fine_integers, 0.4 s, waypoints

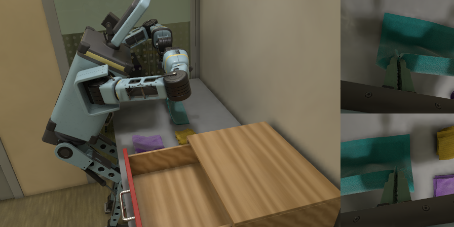R 409 -90 161, 1 0 -100, 8 -100 0, 4. L 398 83 163, 0 0 -100, -6 -100 0, 4. Base. Camera 198 -1379 793, 12 86 -50, 98 -17 -5
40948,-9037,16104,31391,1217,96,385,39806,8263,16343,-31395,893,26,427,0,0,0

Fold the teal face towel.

36870,-9424,12771,31359,1214,-22,251,35873,7953,12962,-31362,940,71,0,-5,-2,0
